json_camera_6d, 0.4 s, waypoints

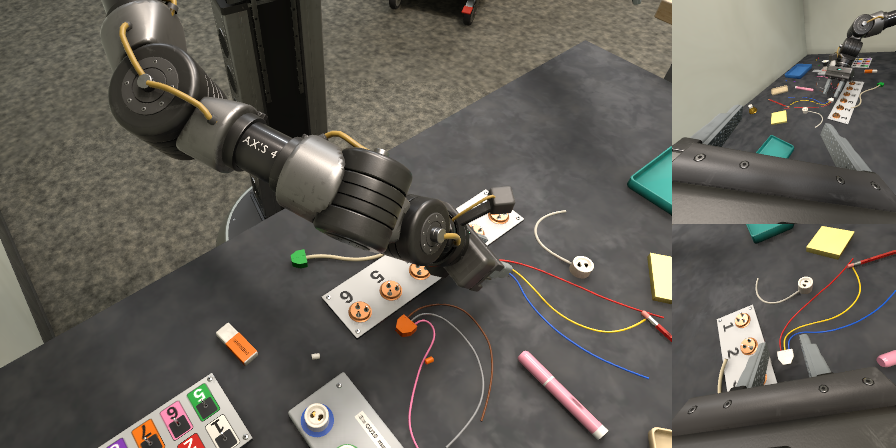R 210 43 702, 66 19 73, 44 69 -58, 44. L 482 -333 704, -22 91 -36, -83 2 56, 110. Base. Camera 625, -3 -63 -78
{"right": {"position": [0.210, 0.043, 0.702], "rotation": [0.612, -0.700, -0.367, 0.439, 0.688, -0.578], "gripper": 0.044}, "left": {"position": [0.482, -0.333, 0.704], "rotation": [-0.519, -0.420, -0.745, -0.826, 0.022, 0.563], "gripper": 0.110}, "base": [0.000, 0.000, 0.000]}

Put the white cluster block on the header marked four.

{"right": {"position": [0.210, 0.049, 0.712], "rotation": [0.613, -0.699, -0.367, 0.438, 0.688, -0.578], "gripper": 0.032}, "left": {"position": [0.482, -0.333, 0.704], "rotation": [-0.519, -0.421, -0.744, -0.826, 0.022, 0.563], "gripper": 0.110}, "base": [0.000, 0.000, 0.000]}
